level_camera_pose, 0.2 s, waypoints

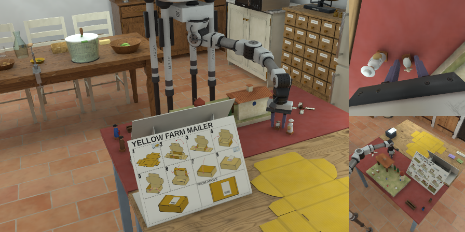R 449 823 1456, 0 100 -1, -91 0 41, 38. Base. Camera 847, -2 46 89, 100 5 0
R612706614500600499409500541038 B500500500

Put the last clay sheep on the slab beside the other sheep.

R612706614500600499409500541000
